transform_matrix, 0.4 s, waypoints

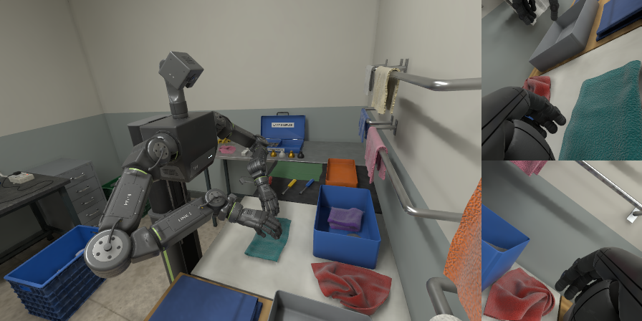R 451 -177 967, 46 14 -88, 89 0 46, 44, tips 13 11 104, 18 68 105, 3 67 105, -10 68 102, -23 70 92. L 375 34 883, 12 -12 -99, -63 76 -17, 60, tips 13 -3 104, 18 -76 105, 4 -75 106, -10 -76 102, -23 -76 91. Base. Camera 618 -715 1447, -38 84 -38, 92 38 -9
right matrix: -0.066 0.886 0.458 0.451 0.989 -0.001 0.145 -0.177 0.129 0.463 -0.877 0.967; gripper: 0.044; thumb: 0.013 0.011 0.104; index: 0.018 0.068 0.105; middle: 0.003 0.067 0.105; ring: -0.010 0.068 0.102; little: -0.023 0.070 0.092
left matrix: -0.766 -0.632 0.116 0.375 -0.643 0.757 -0.121 0.034 -0.011 -0.167 -0.986 0.883; gripper: 0.060; thumb: 0.013 -0.003 0.104; index: 0.018 -0.076 0.105; middle: 0.004 -0.075 0.106; ring: -0.010 -0.076 0.102; little: -0.023 -0.076 0.091
base: 0.000 0.000 0.000

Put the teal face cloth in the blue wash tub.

right matrix: -0.090 0.838 0.538 0.528 0.985 -0.006 0.173 -0.184 0.148 0.546 -0.825 1.131; thumb: 0.012 0.011 0.104; index: 0.017 0.068 0.105; ring: -0.010 0.067 0.102; little: -0.023 0.069 0.092
left matrix: -0.982 -0.191 0.011 0.390 -0.191 0.980 -0.055 -0.001 -0.001 -0.056 -0.998 0.872; gripper: 0.061; thumb: 0.013 -0.002 0.104; ring: -0.011 -0.076 0.102; little: -0.023 -0.077 0.091
